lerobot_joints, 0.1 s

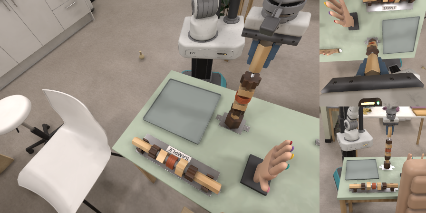R joints -19 18 85 0 76 -144, 561 174 325, 0 0 -100, -29 -96 0, 29. Torso joints 412. Camera 951 47 656, -52 -24 -82, -23 96 -14
{"j1.pos": -19.1, "j2.pos": 18.5, "j3.pos": 85.3, "j4.pos": 0.1, "j5.pos": 76.4, "j6.pos": -144.2, "grip.pos": 26, "t1.pos": 411.9}

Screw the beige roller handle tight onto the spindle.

{"j1.pos": -18.7, "j2.pos": 19.3, "j3.pos": 85.0, "j4.pos": 0.0, "j5.pos": 75.6, "j6.pos": -144.6, "grip.pos": 0, "t1.pos": 412.0}
